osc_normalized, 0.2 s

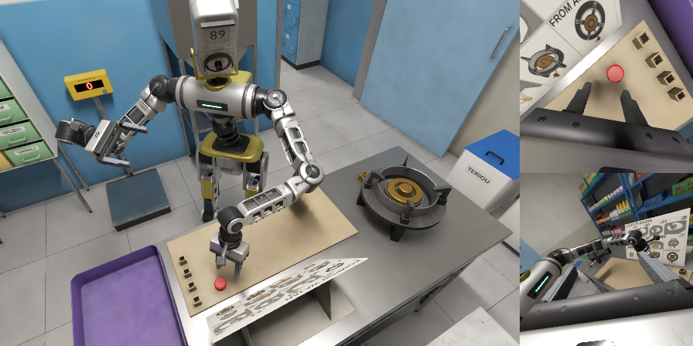R 411 -118 402, -6 99 -10, 96 3 -28, 110. L 555 190 80, 23 -5 -97, -18 -98 1, 54. Base. Camera 941 403 946, -68 -19 -71, -26 97 -1

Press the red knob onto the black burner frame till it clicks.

[0.000, 0.000, 0.000, 0.000, 0.000, 0.000, -1.00, 0.096, -0.087, -0.040, -0.007, -0.025, 0.069, 0.02, 0.000, 0.000, 0.000]
